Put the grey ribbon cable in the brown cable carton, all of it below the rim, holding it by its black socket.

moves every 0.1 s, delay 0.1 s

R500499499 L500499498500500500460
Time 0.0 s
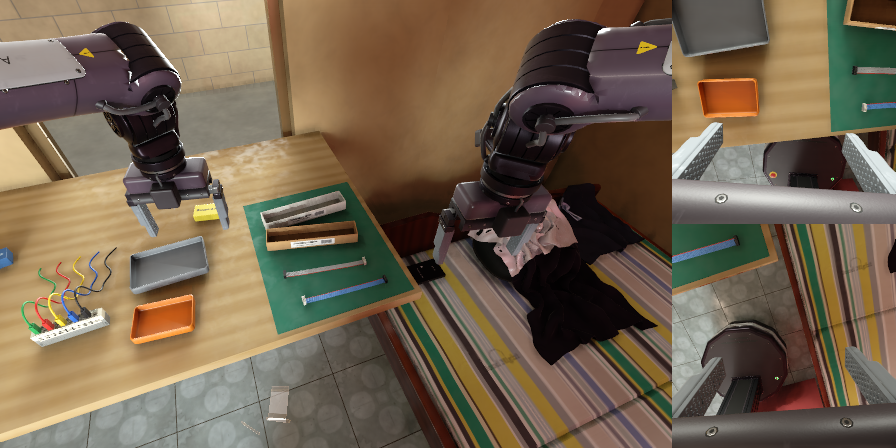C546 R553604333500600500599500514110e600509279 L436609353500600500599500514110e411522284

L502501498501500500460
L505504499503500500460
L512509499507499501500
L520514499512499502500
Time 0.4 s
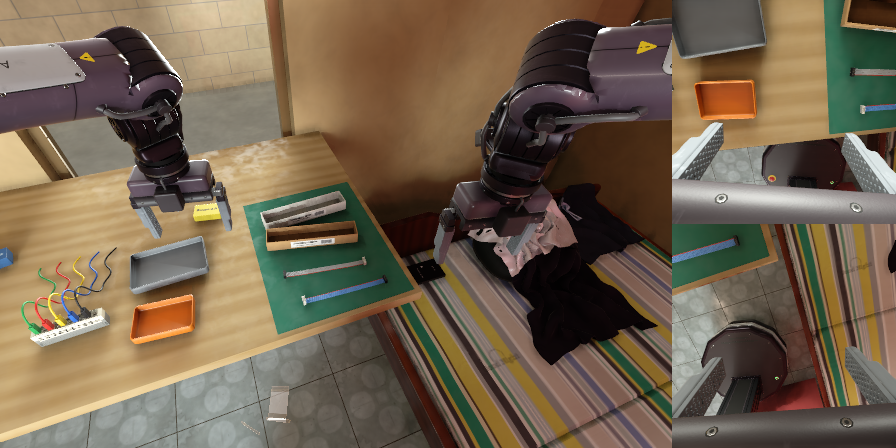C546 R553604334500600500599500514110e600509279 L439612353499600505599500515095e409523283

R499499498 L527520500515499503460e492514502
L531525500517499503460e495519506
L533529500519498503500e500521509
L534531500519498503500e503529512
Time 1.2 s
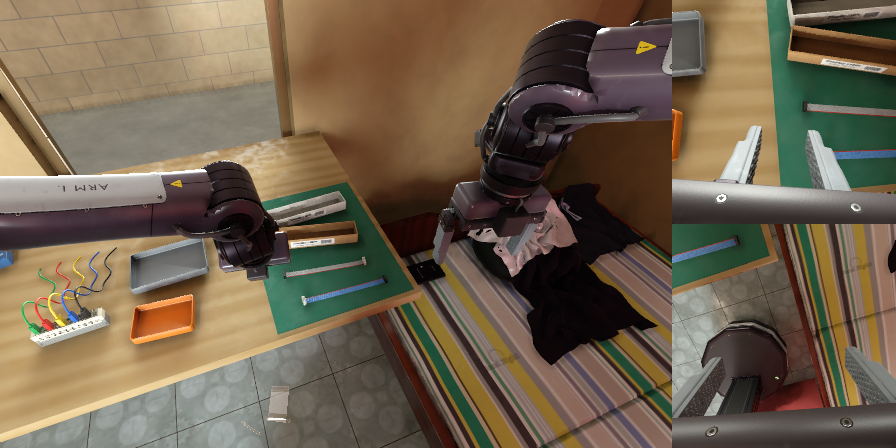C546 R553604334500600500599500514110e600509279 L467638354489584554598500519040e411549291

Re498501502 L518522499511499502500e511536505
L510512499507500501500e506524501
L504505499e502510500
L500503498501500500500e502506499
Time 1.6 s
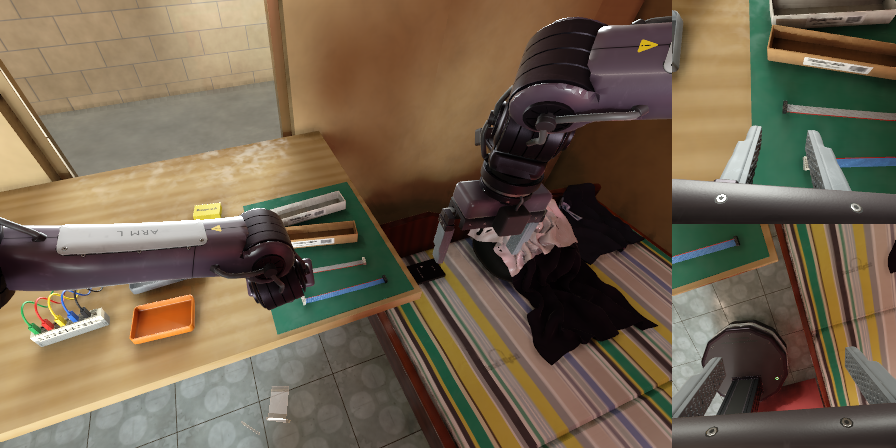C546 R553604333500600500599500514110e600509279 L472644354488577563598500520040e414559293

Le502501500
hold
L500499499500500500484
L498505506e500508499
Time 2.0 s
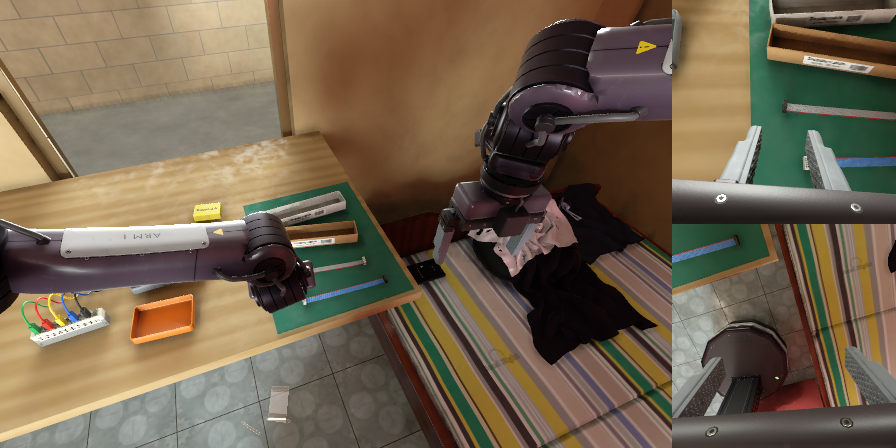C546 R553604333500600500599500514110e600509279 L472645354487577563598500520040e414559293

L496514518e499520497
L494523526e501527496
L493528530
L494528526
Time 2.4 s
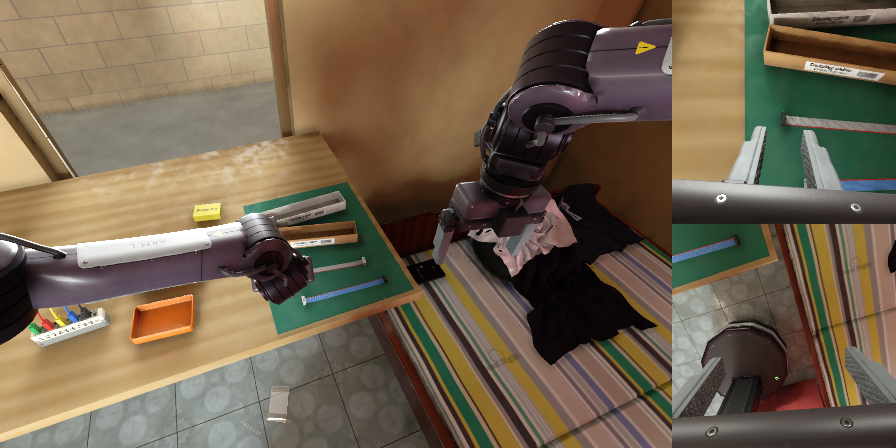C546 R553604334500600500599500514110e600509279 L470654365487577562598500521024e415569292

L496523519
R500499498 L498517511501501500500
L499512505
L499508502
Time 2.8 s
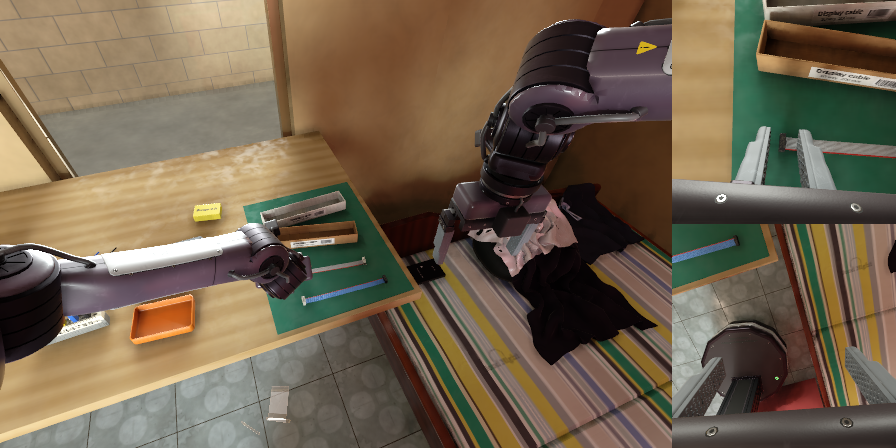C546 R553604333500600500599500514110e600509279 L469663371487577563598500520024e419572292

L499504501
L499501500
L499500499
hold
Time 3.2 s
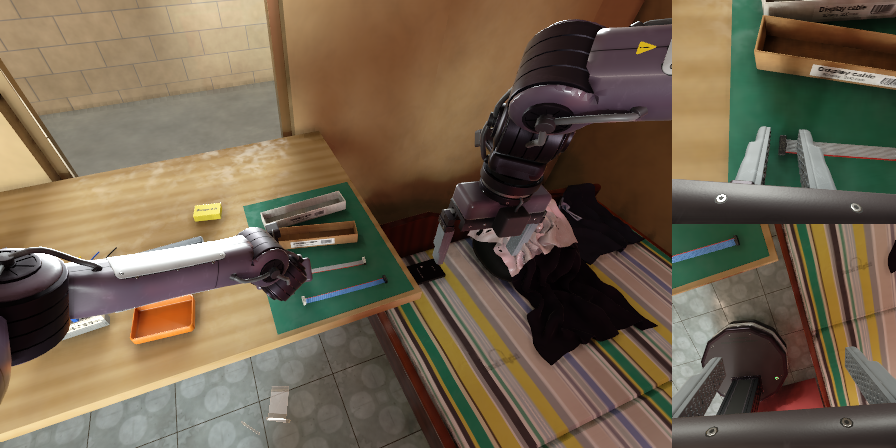C546 R553604333500600500599500514110e600509279 L469664372487577563598500520024e419573292

L499499498500500500476
hold
hold
hold
hold
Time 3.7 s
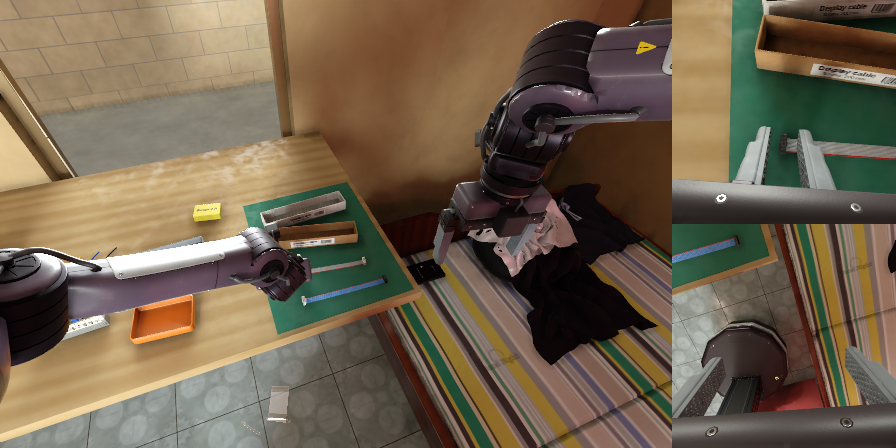C546 R553604333500600500599500514110e600509279 L469664371487577563598500520023e419573292

hold
hold
hold
hold
hold
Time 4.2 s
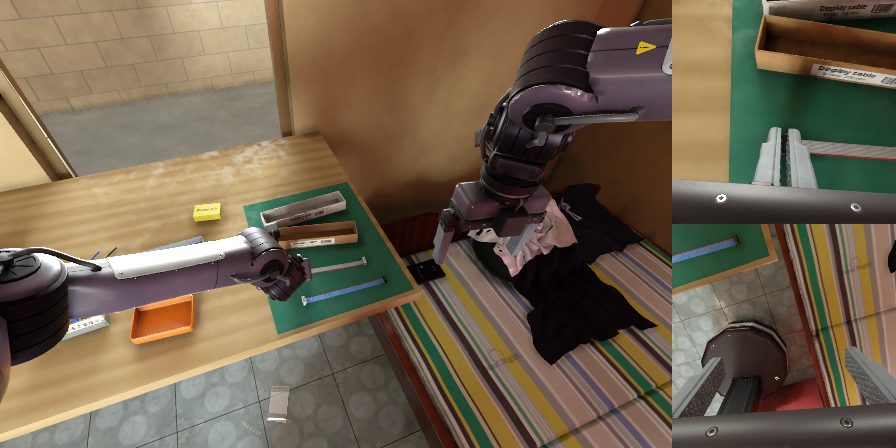C546 R553604333500600500599500514110e600509279 L469664371487577563598500520005e419573292

hold
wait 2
L499499498
hold
hold
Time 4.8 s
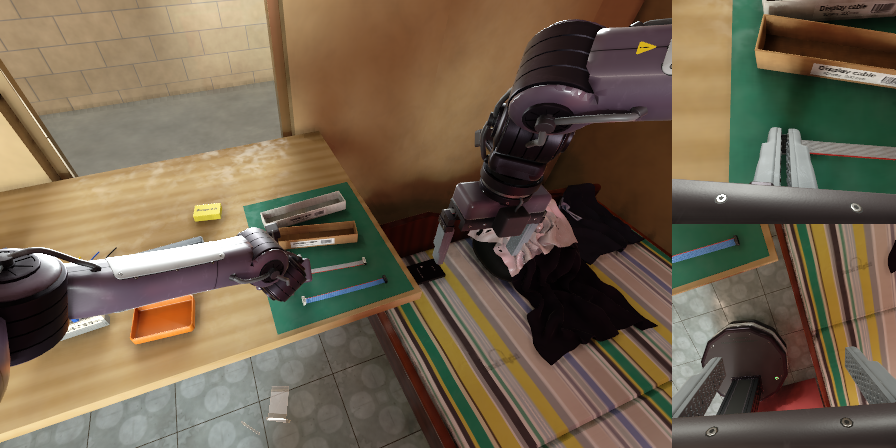C546 R553604333500600500599500514110e600509279 L469664371487577563598500520005e419573292

hold
hold
Le498508497
Le493519491
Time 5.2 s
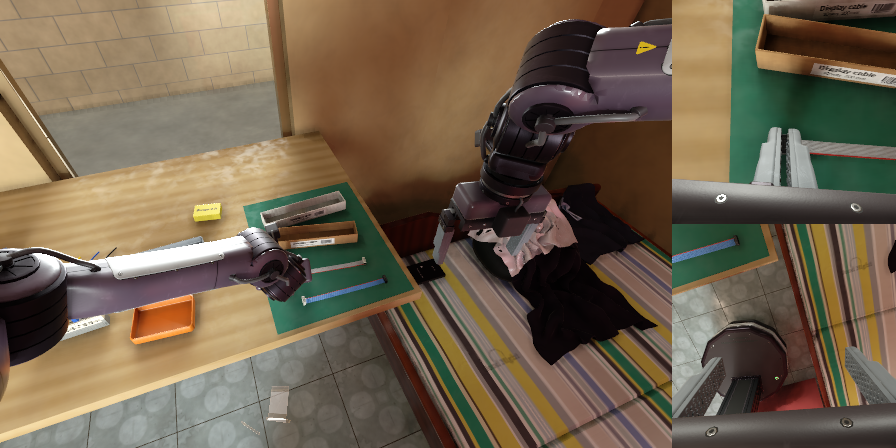C546 R553604333500600500599500514110e600509279 L469664371487577563598500520005e418574291

L499499498e491526487
Le493527486
L499499499e495526486
Le497525485
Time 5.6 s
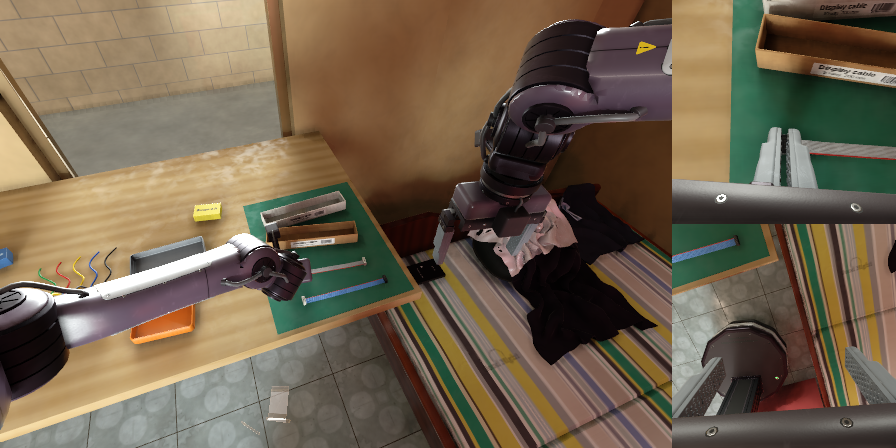C546 R553604333500600500599500514110e600509279 L469664371487577563598500520005e415585285

Le498525484
Le500524484
Le502523485
Le503521485
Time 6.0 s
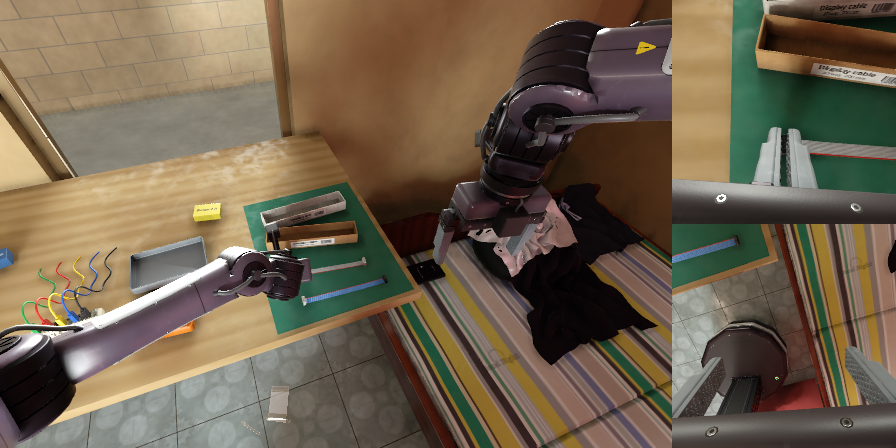C546 R553604333500600500599500514110e600509279 L469664371487577563598500520005e414596278

Le505520485
L500498499e506518487
L499495499e504510492
L500489500501499499500
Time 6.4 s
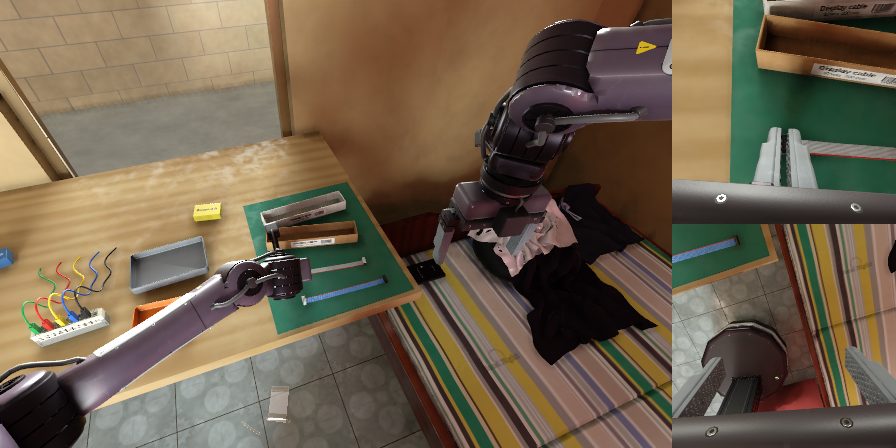C546 R553604334500600500599500514110e600509279 L469663371487577563598500520005e415603272

L502480500
L505473500500500500500
L512465503
L520460505
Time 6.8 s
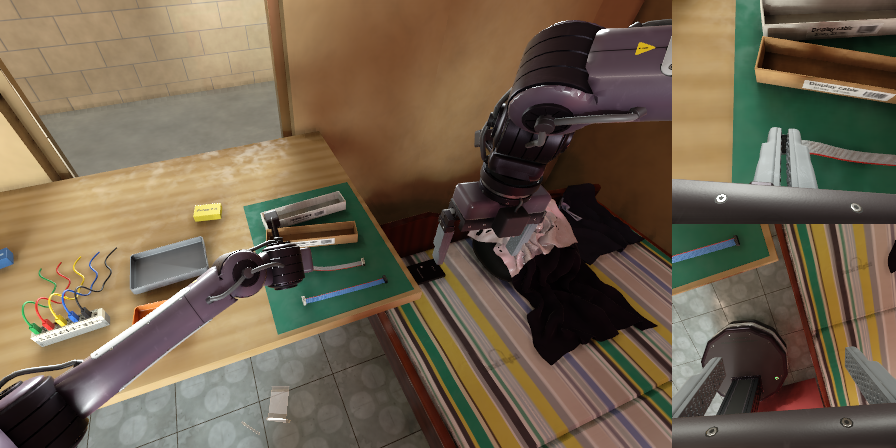C546 R553604334500600500599500514110e600509279 L472652372487577563598500520005e417604273

L527459507
L533461508
L537465510
L539468511
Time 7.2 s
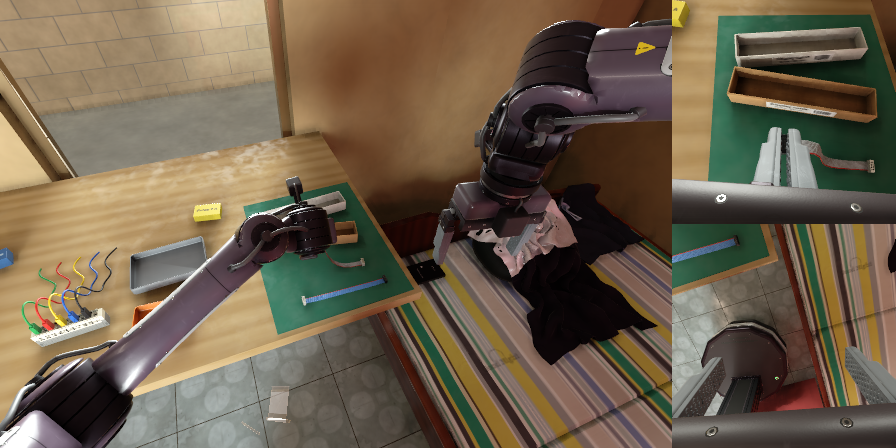C546 R553604334500600500599500514110e600509279 L486636376487577563598500520005e431602279

L539472510
L538477509
L532482508
L524485506
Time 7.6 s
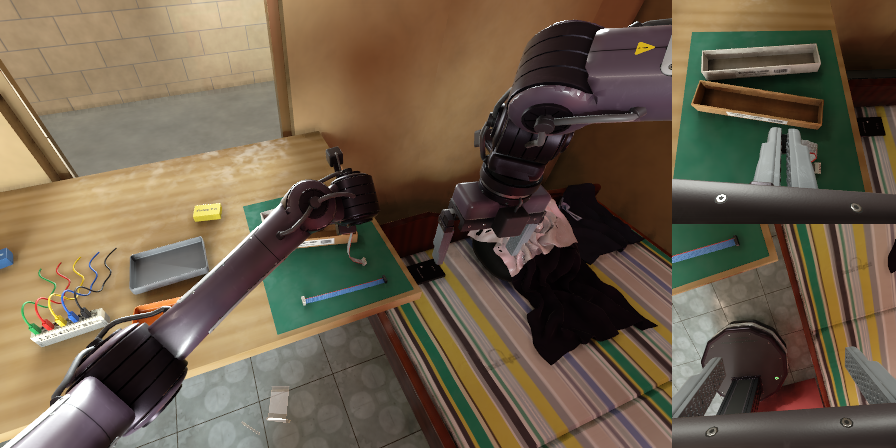C546 R553604333500600500599500514110e599509279 L502626381487577563598500521005e445595285

L515486503e515485509
L508485501
L502480502
L498477503
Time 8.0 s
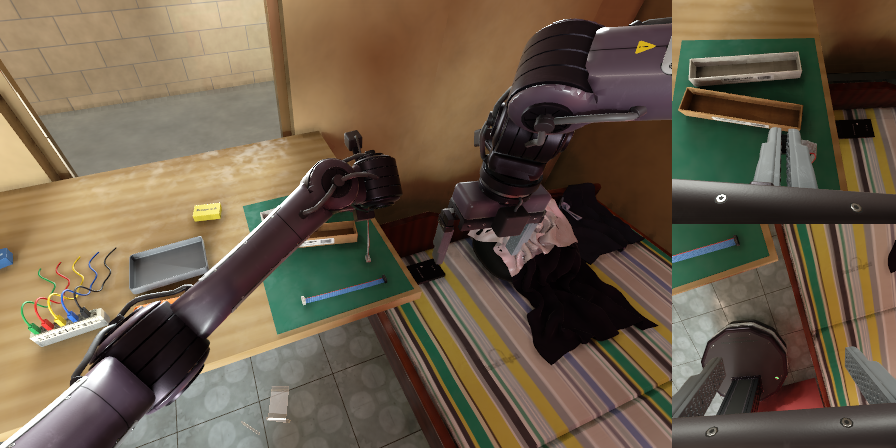C546 R553604333500600500599500514110e599509279 L507619382487577563598500520005e450590288

L496479506500501500500
L495484511
L492490515501502500500
L490494519501502500500
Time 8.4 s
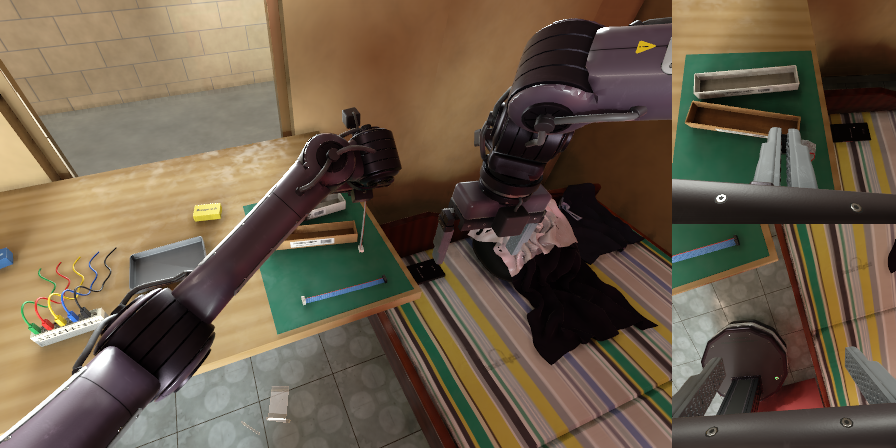C546 R553604333500600500599500514110e599509279 L505612388488576563598500518005e451586290

L488498522500502500500
L488498524500503499500
L489498522501503499500
L490498519501502500500
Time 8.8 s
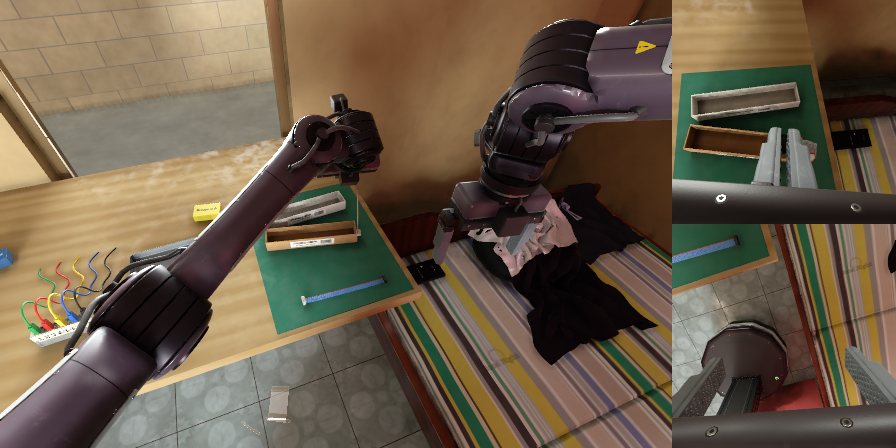C546 R553604333500600500599500514110e599509279 L500612398491577564599499515005e452579293

L492499514500502500500
L494499510
L495498506
L497498503
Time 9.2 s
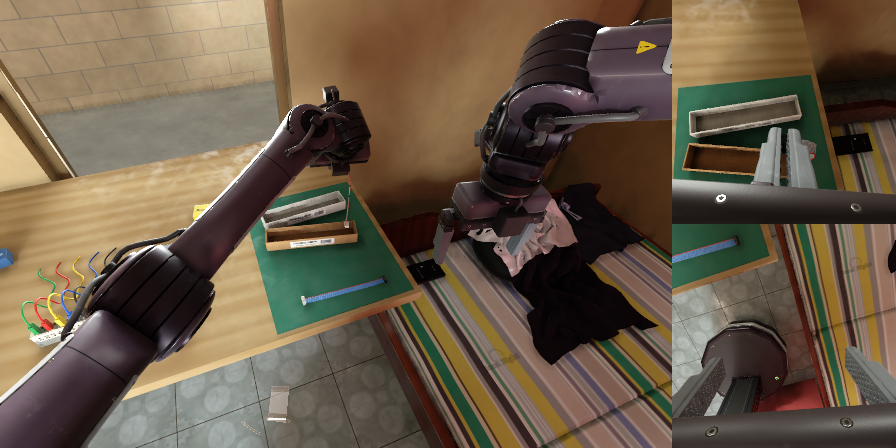C546 R553604333500600500599500514110e599509279 L498612404492577564599500513005e454574294

L498498500501501500500
hold
L499500498500500500500
L499499498
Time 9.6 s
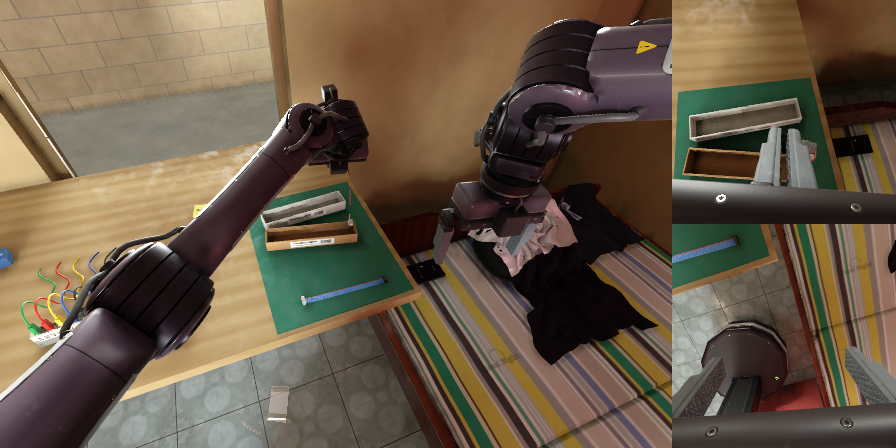C546 R553604333500600500599500514110e599509279 L498611405492576564599500512005e454574294

hold
hold
hold
hold
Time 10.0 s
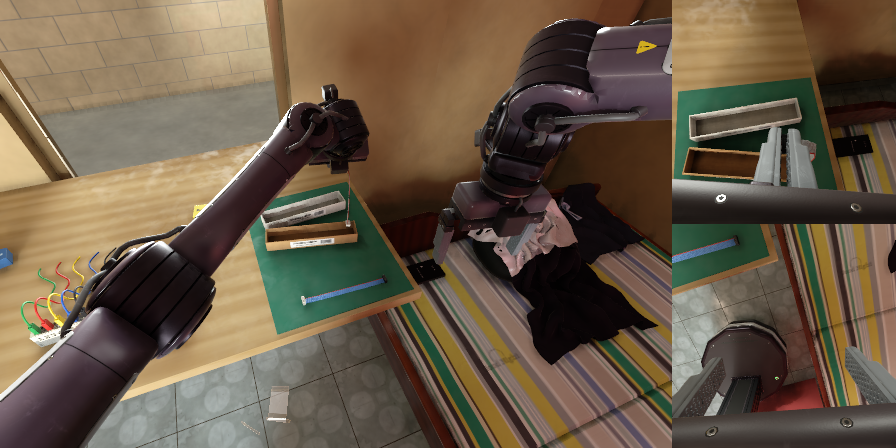C546 R553604333500600500599500514110e599509279 L498611405492576564599500513005e454574294

hold
L499501498
L499508499
L499515500
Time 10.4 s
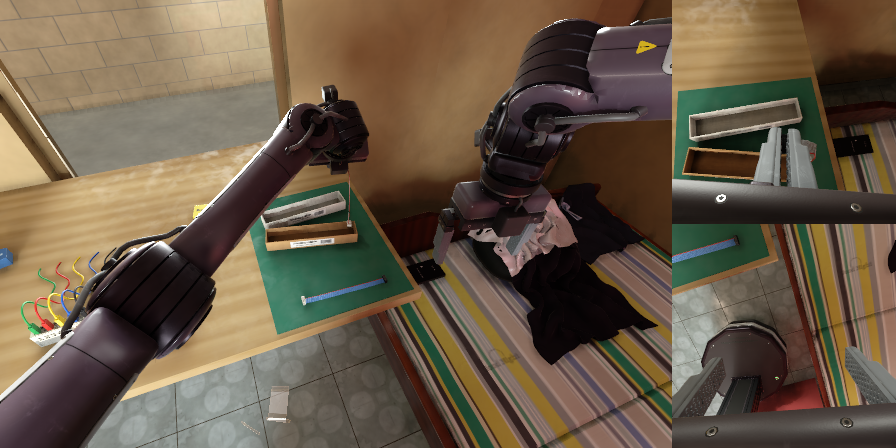C546 R553604333500600500599500514110e599509279 L498613405492576564599500513005e454574294

L501520499500500500500
L502521498
L499518497
L492515496
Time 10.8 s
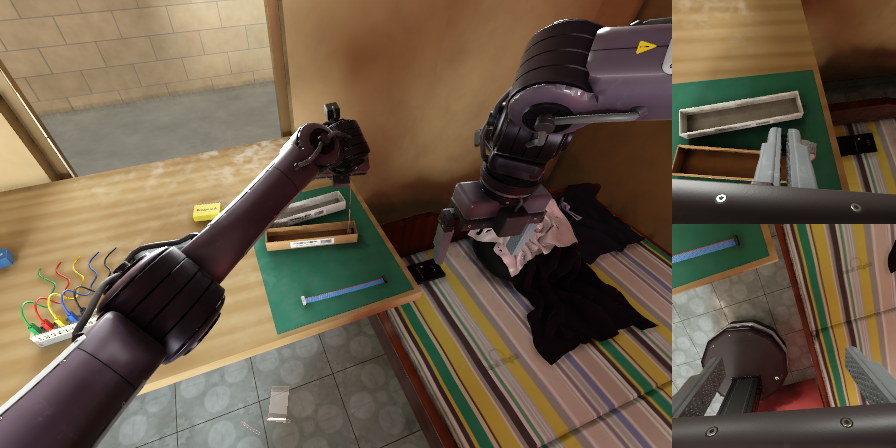C546 R553604333500600500599500514110e599509279 L498622405492577564599500513005e456576293

L480515494500500500500
L470517492
L464522490e470518495
L462526490
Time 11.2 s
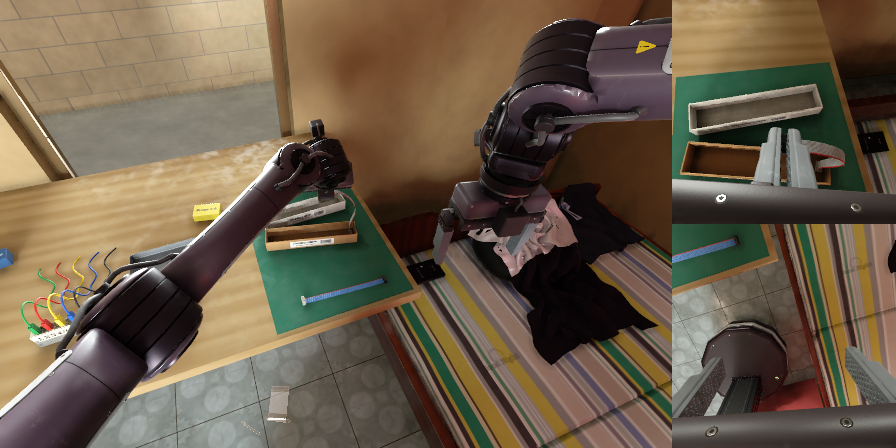C546 R553604333500600500599500514110e599509279 L487631403492577564599500513005e445584291

L461529490
L461532489
L464534490
L468536492
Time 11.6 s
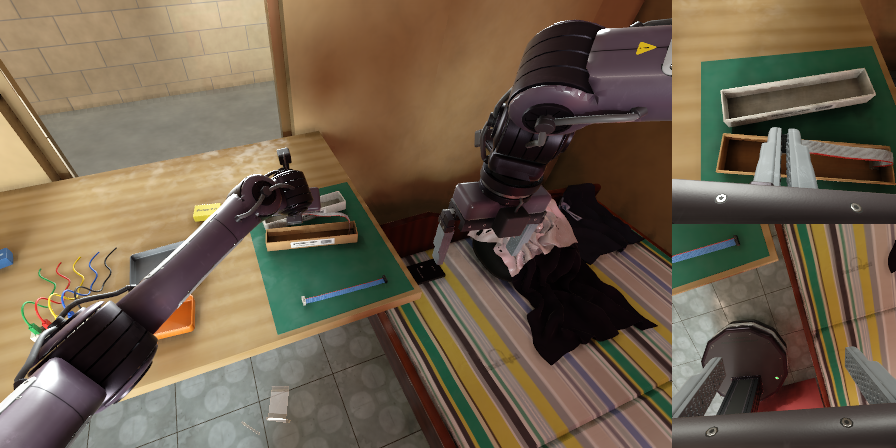C546 R553604333500600500599500514110e600509279 L471645399492577564599500513005e432593286

L474535493
L480531494
L487525496
L492518498
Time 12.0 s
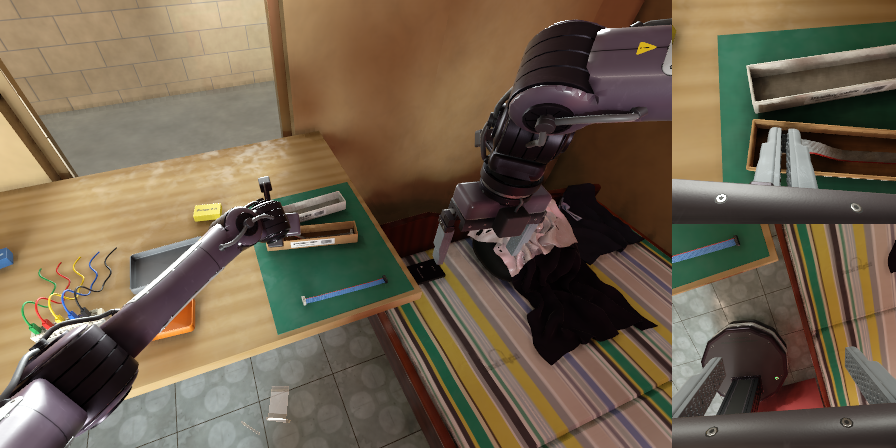C546 R553604333500600500599500514110e600509279 L462659397492577564599500513005e429596283

L497511498
L499506497
L500502498
hold
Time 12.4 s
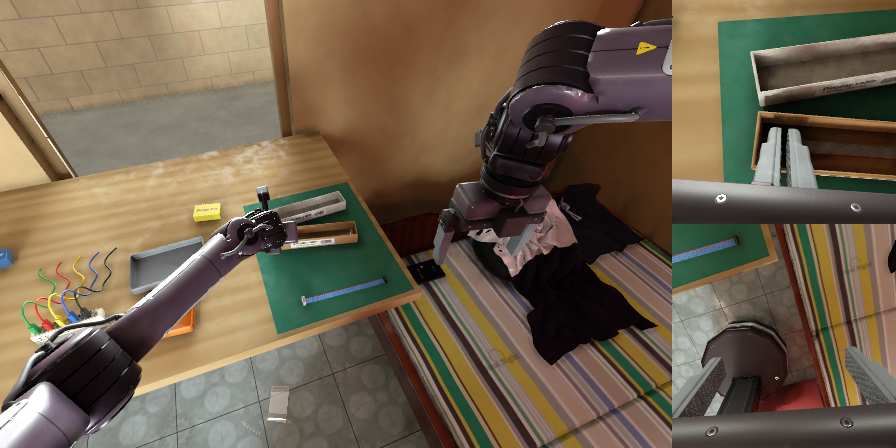C546 R553604333500600500599500514110e600509279 L462663397492577564599500513005e430597283

hold
hold
L499499499500500500510
L499499499500500500508
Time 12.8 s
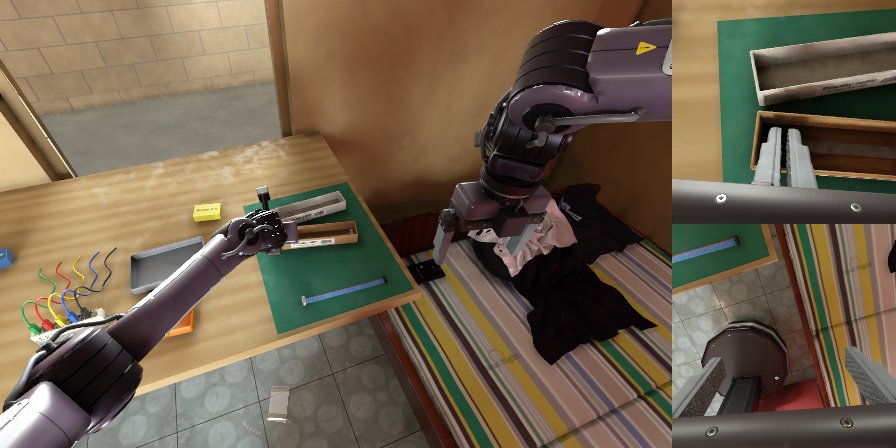C546 R553604333500600500599500514110e600509279 L462663397492577564599500513005e430597283

hold
hold
L499497498
L499493498
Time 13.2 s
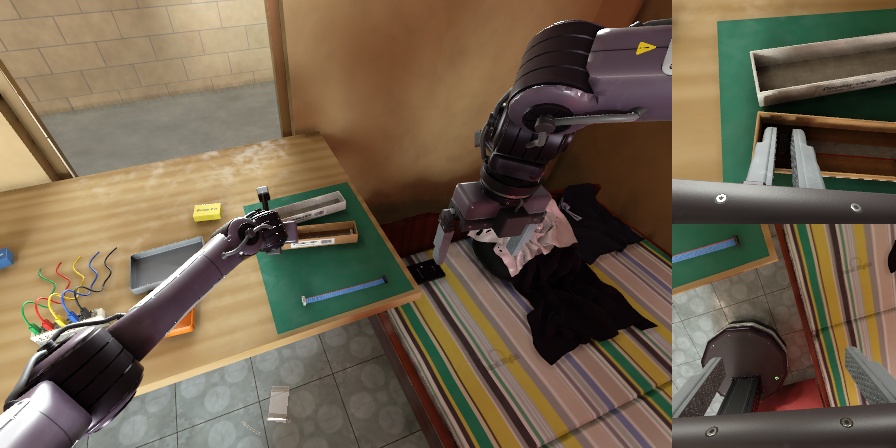C546 R553604333500600500599500514110e600509279 L462663397492577564599500513013e430597283

L499486498e496495503
L499475498
L499464498500500500540
L500457492500500500540
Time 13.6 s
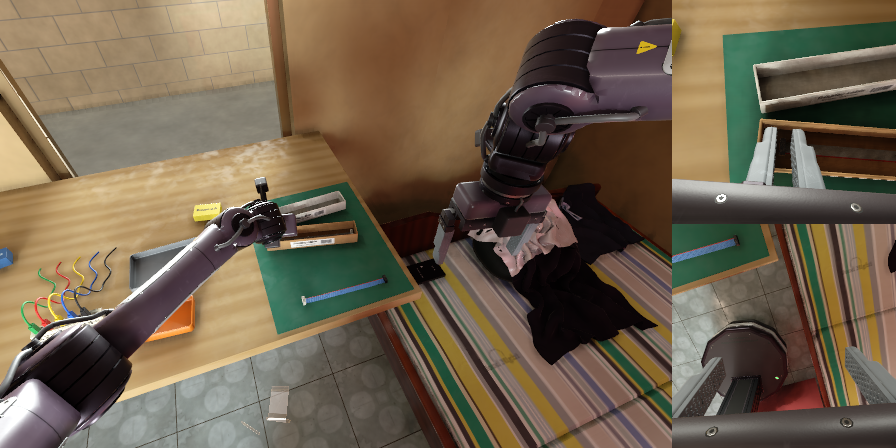C546 R553604333500600500599500514110e600509279 L462652397492577564599500513013e426595283

L501455485500500500540
L502461477500500500540
L503470473500500500540
L502481476500500500540e494506493
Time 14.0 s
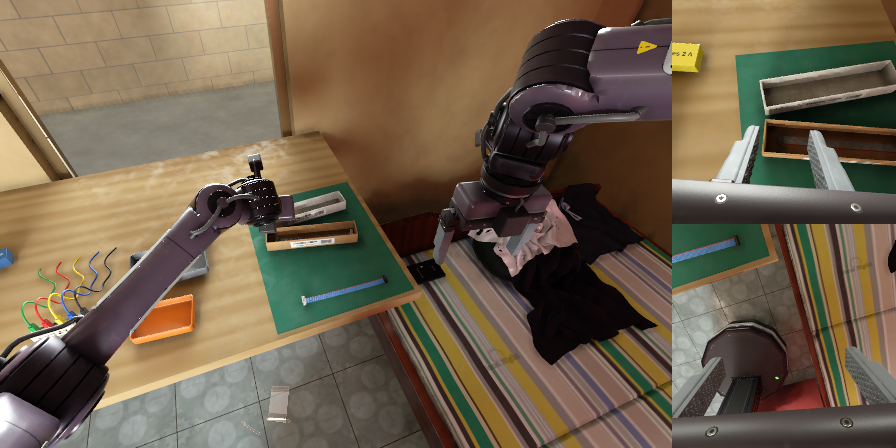C546 R553604333500600500599500514110e600509279 L463636388492576564599500512053e420598279

L501490482499500500540
L500496490499500500540
L501499496500500500533
hold
